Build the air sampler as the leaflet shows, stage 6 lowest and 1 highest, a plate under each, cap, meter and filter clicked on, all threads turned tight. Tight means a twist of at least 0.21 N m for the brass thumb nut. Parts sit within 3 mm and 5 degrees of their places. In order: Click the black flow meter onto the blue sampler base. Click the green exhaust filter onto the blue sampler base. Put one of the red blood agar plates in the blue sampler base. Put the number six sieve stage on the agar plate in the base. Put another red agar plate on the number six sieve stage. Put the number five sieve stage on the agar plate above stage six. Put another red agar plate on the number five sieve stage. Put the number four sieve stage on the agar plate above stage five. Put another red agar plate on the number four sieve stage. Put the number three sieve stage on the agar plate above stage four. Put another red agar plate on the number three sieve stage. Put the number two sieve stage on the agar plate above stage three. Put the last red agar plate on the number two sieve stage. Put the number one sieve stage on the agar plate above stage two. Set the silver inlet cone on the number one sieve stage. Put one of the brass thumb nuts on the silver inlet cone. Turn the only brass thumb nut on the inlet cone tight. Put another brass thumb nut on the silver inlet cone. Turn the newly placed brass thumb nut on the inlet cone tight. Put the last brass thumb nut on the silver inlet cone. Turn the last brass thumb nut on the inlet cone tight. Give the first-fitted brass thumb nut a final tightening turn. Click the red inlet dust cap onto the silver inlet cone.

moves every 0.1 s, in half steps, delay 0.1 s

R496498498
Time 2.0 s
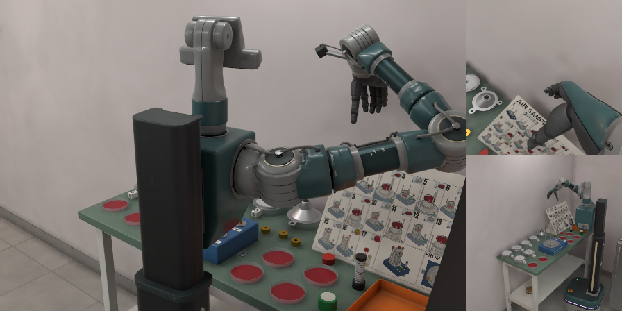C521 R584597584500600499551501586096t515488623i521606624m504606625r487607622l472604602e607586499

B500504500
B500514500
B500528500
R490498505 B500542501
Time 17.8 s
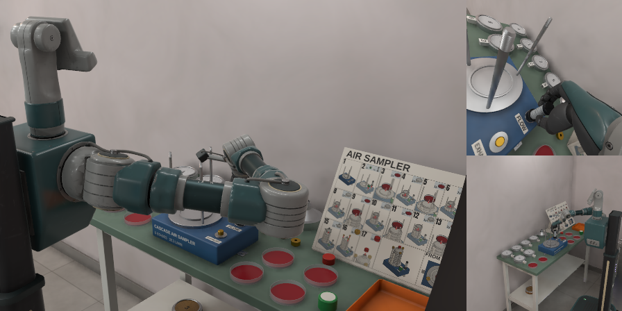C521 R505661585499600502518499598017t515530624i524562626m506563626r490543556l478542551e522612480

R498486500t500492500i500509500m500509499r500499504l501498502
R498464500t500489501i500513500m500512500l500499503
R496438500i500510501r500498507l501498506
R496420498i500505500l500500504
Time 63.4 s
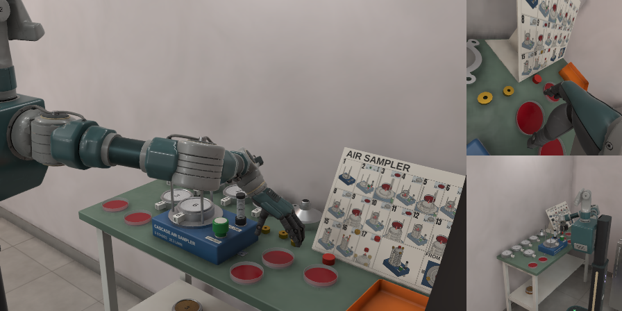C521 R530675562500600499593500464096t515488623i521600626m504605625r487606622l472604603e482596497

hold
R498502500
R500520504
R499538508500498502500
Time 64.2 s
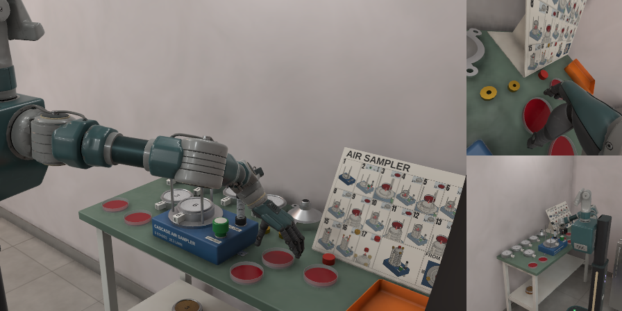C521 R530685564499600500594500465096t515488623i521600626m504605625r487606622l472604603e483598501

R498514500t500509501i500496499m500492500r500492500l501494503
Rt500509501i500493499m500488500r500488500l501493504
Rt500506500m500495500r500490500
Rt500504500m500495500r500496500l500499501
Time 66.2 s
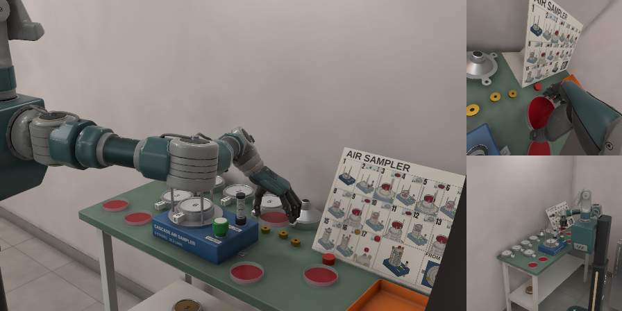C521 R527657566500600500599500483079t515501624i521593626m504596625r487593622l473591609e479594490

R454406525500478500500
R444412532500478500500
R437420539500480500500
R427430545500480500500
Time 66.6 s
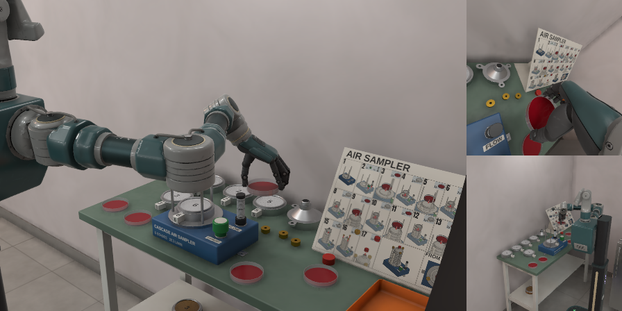C521 R519639570500600500600500496079t515501624i521593626m504596625r487593622l473591609e478592489

R421440548498480500500e510482529
R415452550500480500500e512478533
R411462552500480500500e513474541
R407476553500478500500
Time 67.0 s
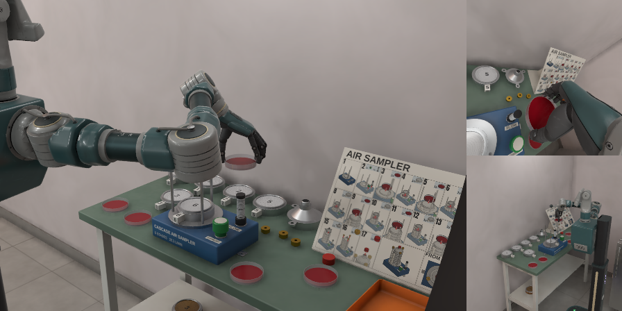C521 R502624581500600500599500513079t515501624i521593626m504596625r487593622l473591609e481588495

R406484555500478500500
R406494557500480502500
R410500554500480502500
R425506545500484500500
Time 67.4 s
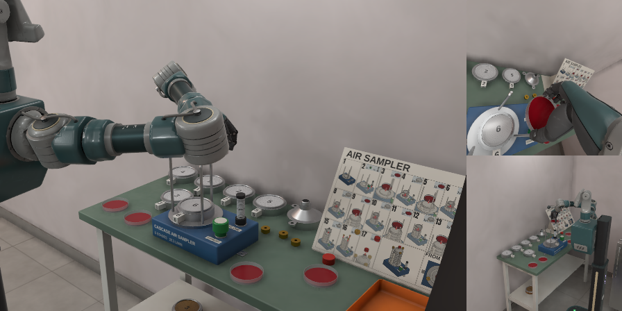C521 R486621591500600500597500526079t515501624i521593626m504596625r487593622l473591609e484583507

R442508532500488500500
R467504516
R486500505
hold
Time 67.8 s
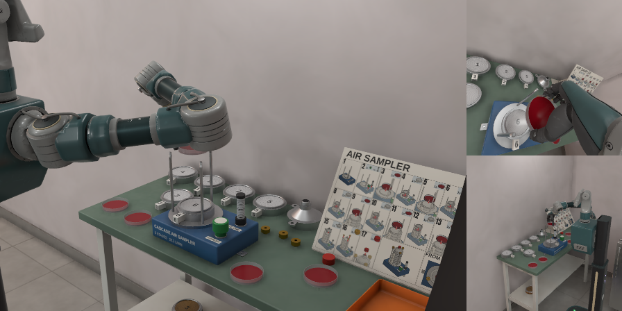C521 R472622600500600500593500536079t515501624i521593626m504596625r487593622l473591609e485581517

R498500500500498500500
hold
R498498500500500500500t501518500i499491500m500493500r501497500
R498502498
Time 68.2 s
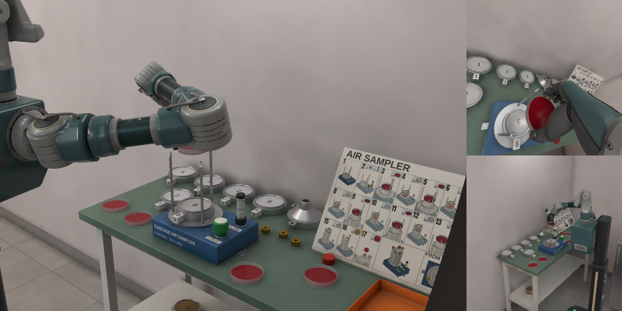C521 R471623600500600500593500537079t515501624i521593626m504596625r487593622l473591609e485581517

R496522500
R496548502t500517501i499492501
R498572504t499515501i499493501m500494500
R498586502t499513501e504524496
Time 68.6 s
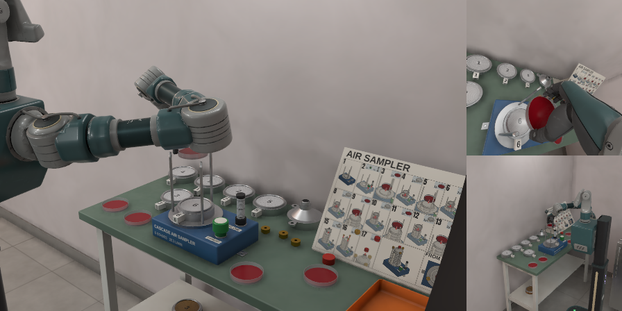C521 R471626600500600500593500536079t516501624i521593625m504596625r488592621l473591609e486583517

R498594498t499515500
R496596498t500518500i500491500m500493500
R496594498
R498588500
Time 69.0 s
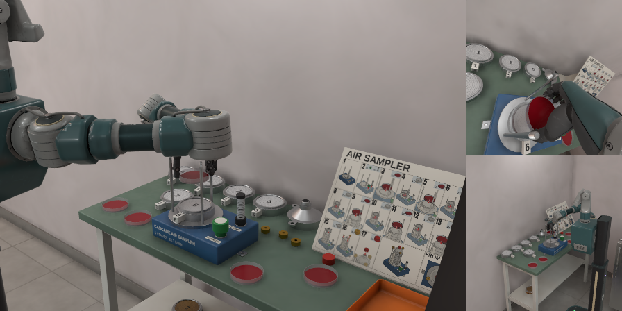C521 R471647600500600500593500536079t516500624i520593626m503596625r488592621l473591609e486589518

R498568500t499517500i499492501m501494500
R498548500t499515501i499493501
R498524500t499513501i499494501m501495500
Rt499512501i500494501
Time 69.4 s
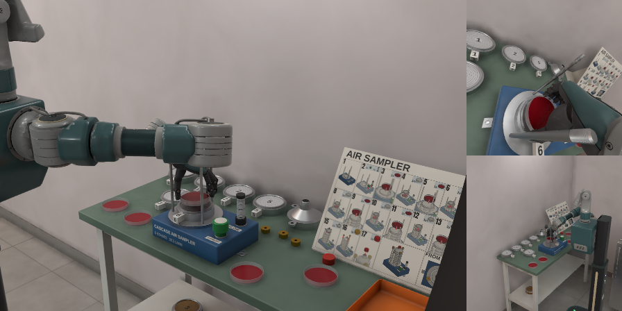C521 R471662600500600500593500537079t516500624i520593625m504596625r488592621l473591609e487595520

Rt499515500i500493500m500494500
Rt499518500i500492500
hold
R498502498i499492501
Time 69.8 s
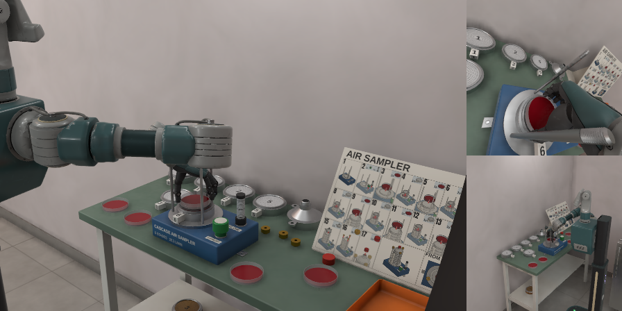C521 R471663600500600500593500536079t515500624i521593625m504596625r488592621l473591609e487595520

R498508498t500515501i499493501
R498512498t500513501i499494501m501495500
R498510498502498500500t500509500i500496500m500496500r500498500
R498506498t500503500i500499500m500499500r500499500
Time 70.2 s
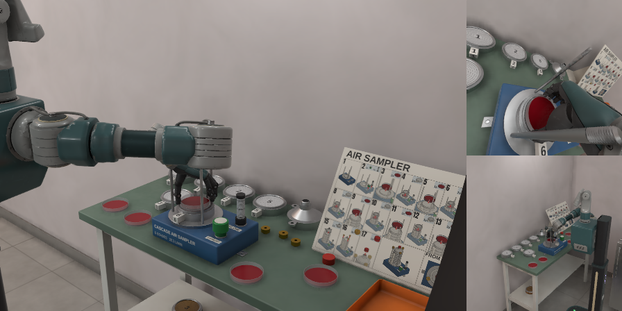C521 R471665600500600500593500536079t515500624i520593626m504596625r488592621l473591609e487596520

R496502498500500500500t500499500i500501500m500501500r500501500
Ri500502500m500502500r500502500l500501499
Rt500499500i500502500m500502500r500503500l500502499
Rt500498500i500503500m500503500r500503500l500503499
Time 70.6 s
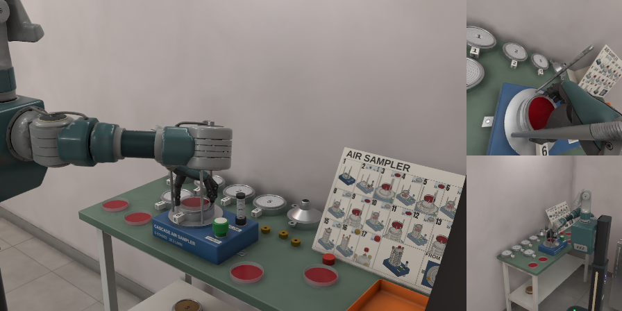C521 R471665600500600501593500537082t515498624i521594625m504597625r488593621l473591609e487596520

Rt500494500i500507500m500507500r500507500l500507497
Rt500491499i500507500m500510500r500508500l499512495
Rt500494499i500506499m500509500r500508500l499510495
R498498500m500502500l499507497
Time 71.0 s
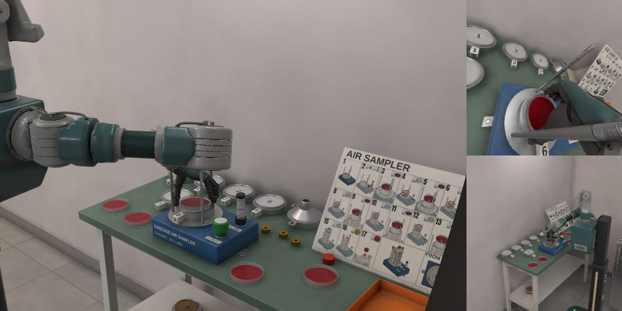C521 R471666600500600500593500537096t515492624i521602625m504603625r488600622l473595607e487596520

Rm500497500l499504498
Ri500502499
Rl500502499
hold
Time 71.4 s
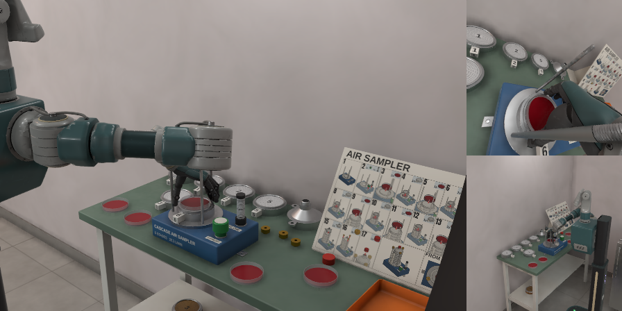C521 R471666600500600500593500537096t515490623i521600626m504604625r488605622l472603603e487596520

hold
R498470498
R498440498
R496412500
R496398500e497460488
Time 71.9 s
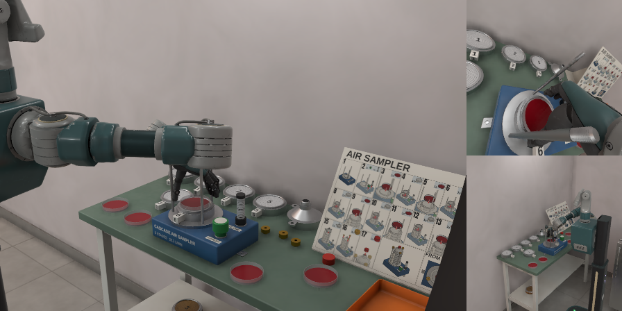C521 R471660600500600501593500537096t515490623i521600626m504604625r488605622l472603603e486594518

R496390500e497454486
R498390500m500501500
R500390500t500494498i500510496m500506498r500506498l500504497
R506390504t500488494i500514493m500512495r500511495l500509493
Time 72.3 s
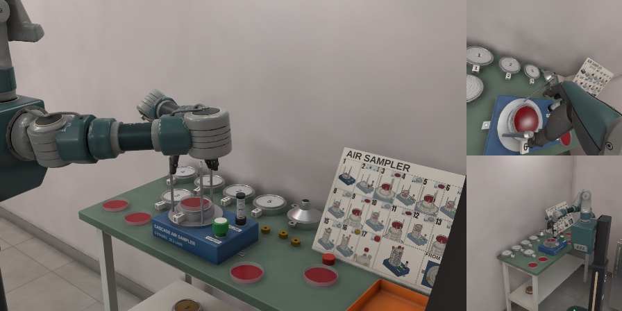C521 R471638600500600501593500537096t515490623i521600626m504604625r488605622l472603603e486586516

R519398515t500485492i500518490m500513492r500515492l500514489
R536408528t500484490i500517489m500515490r500515490
R557434544t499490493i501513491l499509493
R572462555r500506495
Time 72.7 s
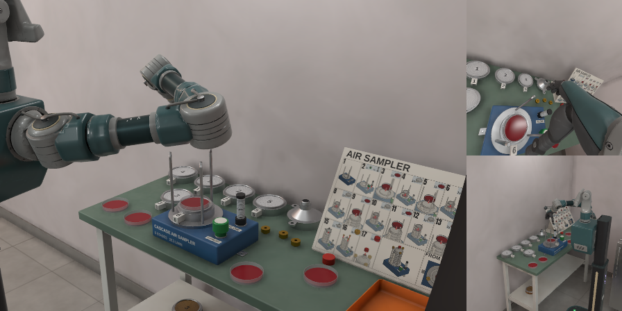C521 R475619602500600501593500537096t516477617i521614619m504616619r488617616l473611597e485579518

R580496559t500498499i500503498l499504496e502498528
R582520558l499504496e502502528
R580542557
R576556553502500496500
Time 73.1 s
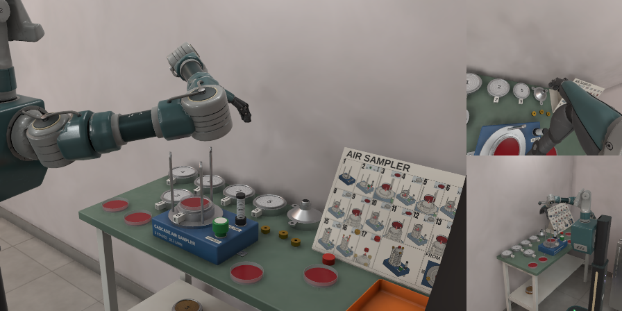C521 R493614615499600500593501537096t515469612i521625612m504624613r488625609l471619591e485578525

R570566549
R565572548
R559580544
R555586540
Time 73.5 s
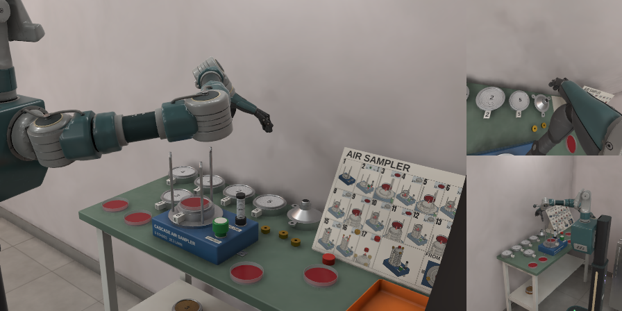C521 R507624625500600500593500537096t515469612i521625612m504624613r488625609l471621589e486582533

R549592535
R544596531
R538600527
R532604524
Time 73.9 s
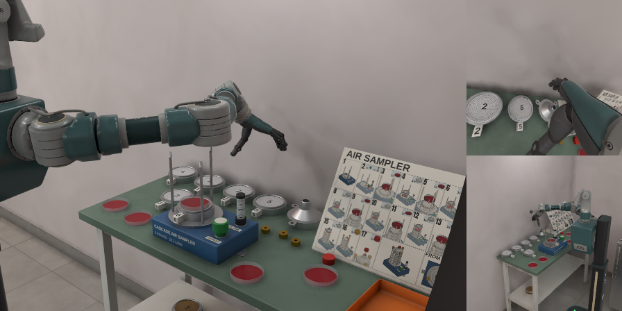C521 R520645634500600500593500537096t515469612i521625612m504624613r488625609l471621589e485589541

R523606518
R515604513
R507590508
R500568502500498498500
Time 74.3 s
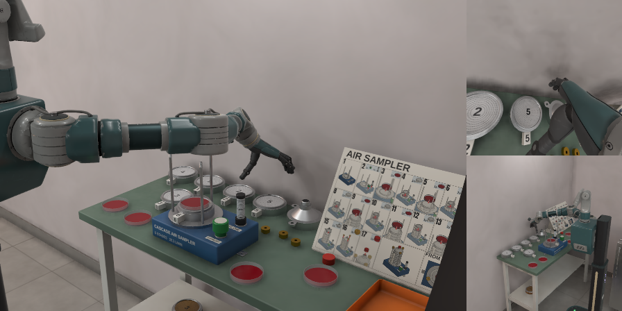C521 R526666638500600500593500537096t515469612i521625612m504624613r488625609l471621589e484599548

R498536498
R498512498502500498500
hold
hold
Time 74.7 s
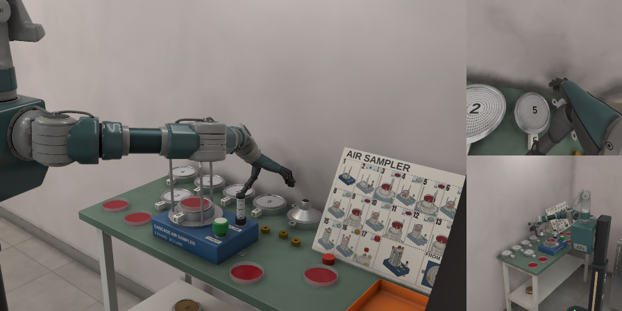C521 R526675639501600501593499538096t515469612i521625612m504624613r488625609l471621589e483603550

R496520504
R496542506498502500500
R496556506
R498554502
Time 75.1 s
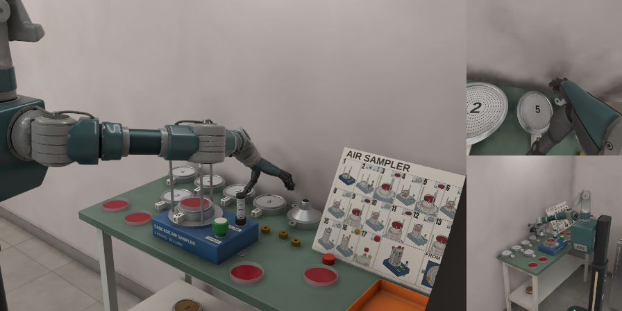C521 R526680639501600500593499537096t515469612i521625612m504624613r488625609l471621589e482605552

R498544498
R496530498t500503501i500496503m500498502r500498502l501497503
R496514498t500506503i500493505m500496504r500495504l501495505
Rm500495504
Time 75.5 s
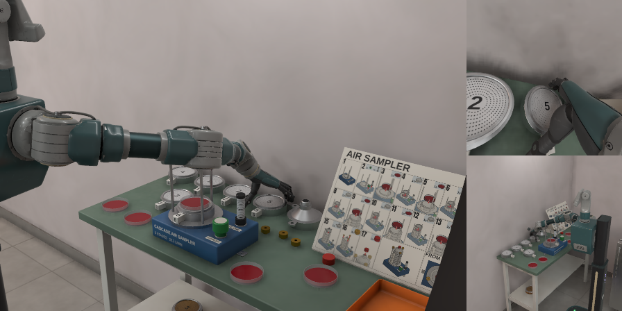C521 R526690640501600500593499537096t515469612i521624613m504624613r488625609l471620589e480610555

Rt500503502i500498501m500495504r500495504l500496504
Rm500494504r500495504l500495504
R498498500t500501501m500495504r500495503l500495504
Rt500502502m500494504r500494504l500495504
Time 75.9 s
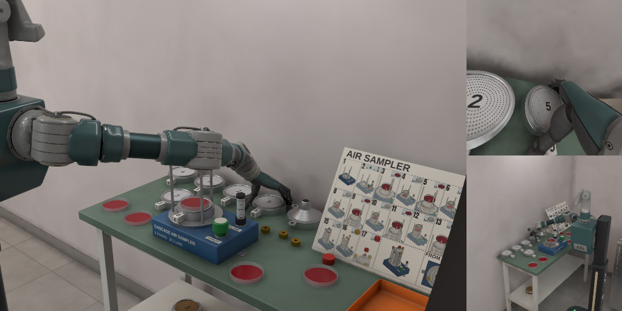C521 R526690639501600500593499537096t515474615i521619616m504618619r488619614l472614595e480610555

Rt500504502m500500499r500495503l500495504
Rt500504502r500495503l500495503
Rt500505503r500495503l500495504
Rr500495503l500495503
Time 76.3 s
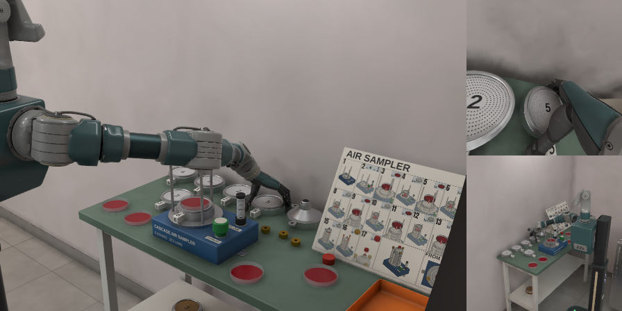C521 R526690640501600500593499537096t515478617i521620615m504616620r488612619l472607600e480611555

Rt500503502r500495502l500497502
Rt500504502r500499500
Rt500506503
hold
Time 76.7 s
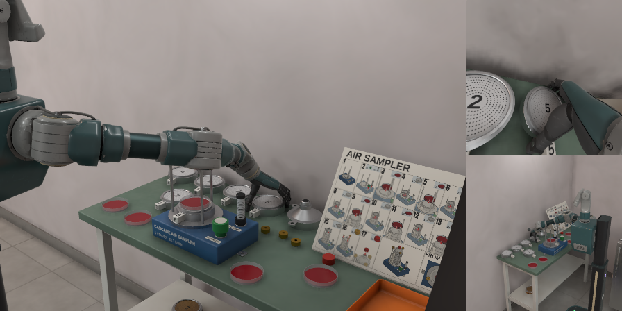C521 R526690640501600500593499537096t515482620i521620615m504617619r488608621l472603603e480611555

Rt500504502
Rt500505502r500501500
Rt500502501
Rt500508502i500497501m500499500r500504498l500508495
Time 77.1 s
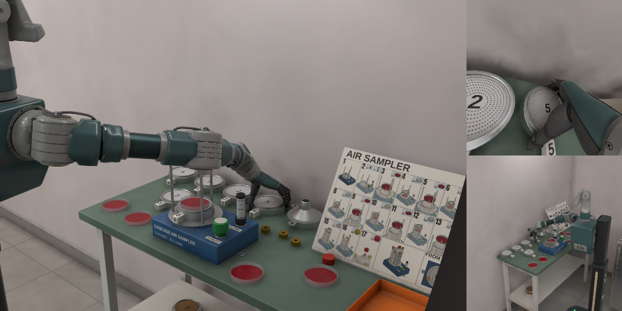C521 R526690640501600500593499537096t515487623i521620615m504617619r488609620l472603603e480611555

hold
Ri500497502m500498501l500506496
Rt500504501
Rt500504501i500498501r500499500
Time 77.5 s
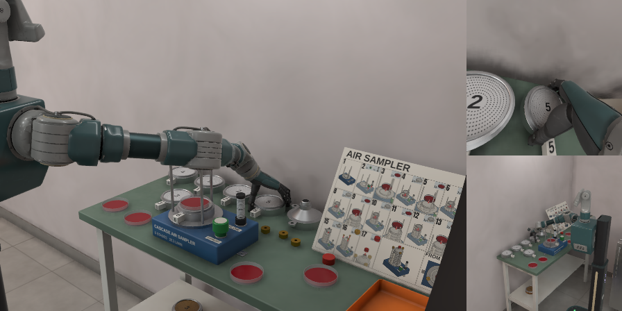C521 R526690640501600500593499537096t515492624i521617616m504616619r488612619l472610599e480610555

Rt500505502m500498501
Rt500506502i500497501
Rt500508502m500497501
Rt500512502i500494503m501494502l500499500
Rt500514503i500493504r500499500l500497502
Rt500514503i500492504m500493503
Rm500493502
Rt500517503
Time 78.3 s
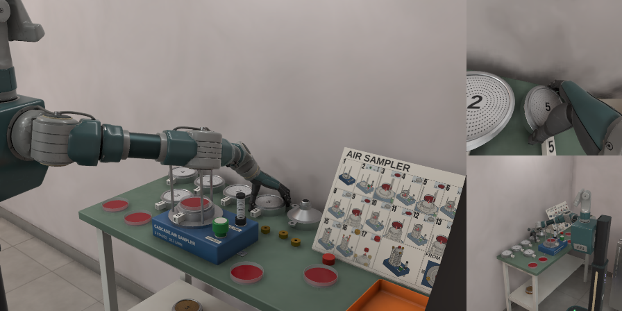C521 R526690640501600500593499537096t515494625i521616618m504616620r488612618l472608599e480610555

Rt500519503i500491503
Rt500520503
Rt500519503i499490504m500492502
Rt500519503i499489504m500491502r500498501
Rt500520503
Rt500522503i500488505
Rt500524503i500488505r500497501
Rt500525503i500487505m501490502
Rt500526503i499486505
Rt500527502i499485505m501489502
Rt500528502
Rt500529502i500484505r501496501
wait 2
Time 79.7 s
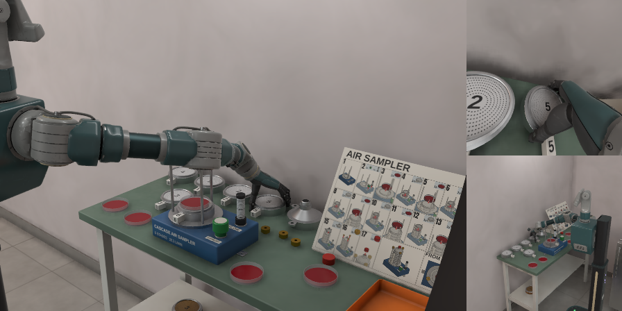C521 R526690640501600500593499537096t515497625i521616618m504615620r488611619l472607600e480610555

R496472498
R496444498e509468489
R496410498e513452481
R492394497
